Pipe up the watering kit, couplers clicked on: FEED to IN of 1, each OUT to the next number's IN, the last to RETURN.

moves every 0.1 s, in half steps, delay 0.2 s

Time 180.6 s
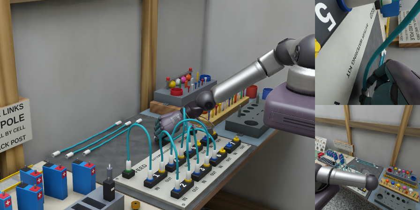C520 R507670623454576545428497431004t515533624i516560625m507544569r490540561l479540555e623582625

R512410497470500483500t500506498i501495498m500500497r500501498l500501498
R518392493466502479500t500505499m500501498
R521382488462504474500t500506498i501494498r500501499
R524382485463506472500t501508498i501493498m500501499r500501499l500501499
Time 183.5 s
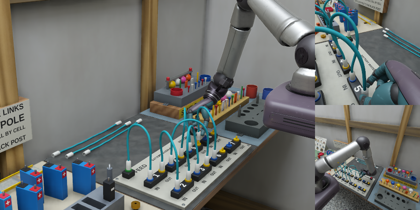C520 R543657606506585447401500489004t515533624i516560625m507545564r490542557l478542552e580532614

R502504497530502507500e527472500
R504500495543502510500t500506499l500499501
R504500495547502510500t499507498i500493497
R504500495547502510500t500508498i501491497m500500499r499501499l500500499
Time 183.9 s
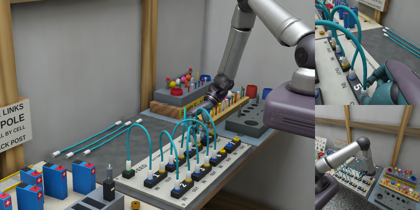C520 R543659606504588453401499489004t516533624i516560625m507545564r490542557l478542552e582532614

R504500495547502510500t499510497i501490497
R504500495547502510500t500511497i502489497
R504500495544500508500t499513496i502488496m500500499e547496510
R505500496531500506500r500500499
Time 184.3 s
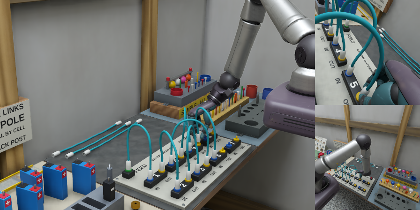C520 R543659606498598479401496489004t517533624i516559625m507545564r490543557l478541551e591526615

hold
hold
hold
hold
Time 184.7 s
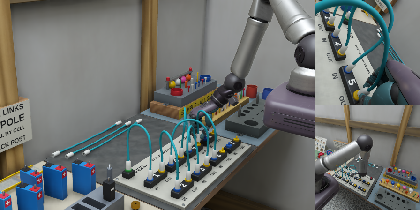C520 R543659606494600498401494489003t517534624i516559625m507545563r490543556l478541551e597525616

R502502501t499516494i502484494
R503504500t501527488i505474487m500500501r500500501
R504512498t503534483i507467482
R503520500
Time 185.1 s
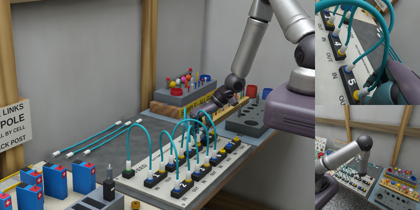C520 R543659606494600499401494488003t517534624i516559625m507545563r490543556l478541551e597525616

R503528500i507467482r500500499
R503530502t503534483m500500499
R503528502i507466482
R503526502501500498500
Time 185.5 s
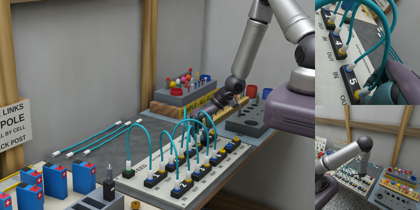C520 R543661606494600499401493489001t517535623i516559625m507545564r490543557l478541551e597526617

hold
R500518503
hold
R500516503t502531486i506469484l500501500
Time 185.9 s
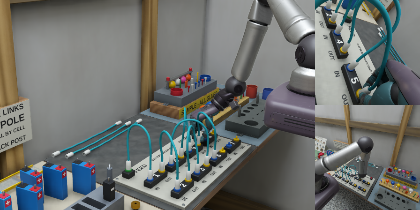C520 R543662606493600499401493488001t517536623i516559625m507545563r490543556l478541551e596528617

R500510503t501523491i505476489r500501499
R500502503t500518494i503481493
R502494501t499514496i502485495
R501488498t499512497i502488496
R501488498t499510497i502489497
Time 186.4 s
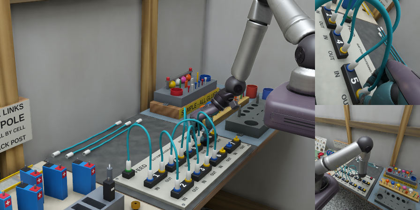C520 R543662606494600499401494488002t517534624i516559625m507545563r490543555l478542551e596527617

Rt499509497i502491497
Rt499508497i501492497
Rt499507498
R501494498i501493498m500500501r500500501l501499501
